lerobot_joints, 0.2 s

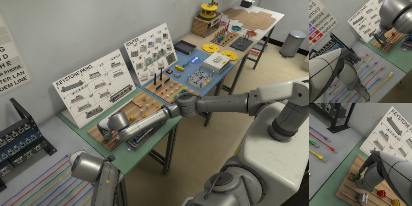R joints 70 -1 -73 58 30 -72 79, 725 179 44, 0 -1 -100, 100 1 0, 15, tips 15 29 134, 16 72 136, 7 47 80, -11 44 71. L joints 49 97 -62 130 59 -44 51, 562 397 192, -1 0 -100, -98 20 0, 104, tips 9 10 133, 25 -112 135, 6 -113 135, -11 -113 131. Torso joints 765. Base. Camera 122 562 995, 43 -57 -71, -77 -64 5
{"right_j1.pos": 70.5, "right_j2.pos": -1.0, "right_j3.pos": -72.7, "right_j4.pos": 57.6, "right_j5.pos": 30.4, "right_j6.pos": -72.3, "right_j7.pos": 78.6, "right_grip.pos": 14, "right_thumb_x.pos": 15.0, "right_thumb_y.pos": 28.6, "right_thumb_z.pos": 134.0, "right_index_x.pos": 16.5, "right_index_y.pos": 71.6, "right_index_z.pos": 135.6, "right_middle_x.pos": 7.1, "right_middle_y.pos": 47.4, "right_middle_z.pos": 80.0, "right_ring_x.pos": -10.7, "right_ring_y.pos": 43.6, "right_ring_z.pos": 70.9, "left_j1.pos": 49.2, "left_j2.pos": 96.8, "left_j3.pos": -62.0, "left_j4.pos": 129.7, "left_j5.pos": 59.3, "left_j6.pos": -44.4, "left_j7.pos": 50.9, "left_grip.pos": 100, "left_thumb_x.pos": 8.8, "left_thumb_y.pos": 10.0, "left_thumb_z.pos": 133.1, "left_index_x.pos": 24.9, "left_index_y.pos": -112.4, "left_index_z.pos": 134.9, "left_middle_x.pos": 6.5, "left_middle_y.pos": -112.6, "left_middle_z.pos": 135.3, "left_ring_x.pos": -11.4, "left_ring_y.pos": -113.2, "left_ring_z.pos": 131.3, "t1.pos": 765.0, "forward.pos": 0.0, "left.pos": 0.0, "turn_left.pos": 0.0}

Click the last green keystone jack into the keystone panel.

{"right_j1.pos": 70.9, "right_j2.pos": -0.8, "right_j3.pos": -75.3, "right_j4.pos": 57.1, "right_j5.pos": 31.8, "right_j6.pos": -70.6, "right_j7.pos": 80.1, "right_grip.pos": 9, "right_thumb_x.pos": 14.9, "right_thumb_y.pos": 32.0, "right_thumb_z.pos": 134.0, "right_index_x.pos": 16.4, "right_index_y.pos": 65.8, "right_index_z.pos": 135.6, "right_middle_x.pos": 7.0, "right_middle_y.pos": 47.4, "right_middle_z.pos": 80.0, "right_ring_x.pos": -11.2, "right_ring_y.pos": 43.4, "right_ring_z.pos": 70.3, "left_j1.pos": 49.1, "left_j2.pos": 96.8, "left_j3.pos": -62.1, "left_j4.pos": 129.7, "left_j5.pos": 59.1, "left_j6.pos": -44.3, "left_j7.pos": 51.0, "left_grip.pos": 100, "left_thumb_x.pos": 8.8, "left_thumb_y.pos": 9.9, "left_thumb_z.pos": 133.1, "left_index_x.pos": 24.9, "left_index_y.pos": -112.5, "left_index_z.pos": 134.8, "left_middle_x.pos": 6.5, "left_middle_y.pos": -112.6, "left_middle_z.pos": 135.3, "left_ring_x.pos": -11.4, "left_ring_y.pos": -113.2, "left_ring_z.pos": 131.3, "t1.pos": 765.6, "forward.pos": 0.1, "left.pos": 0.0, "turn_left.pos": 0.0}
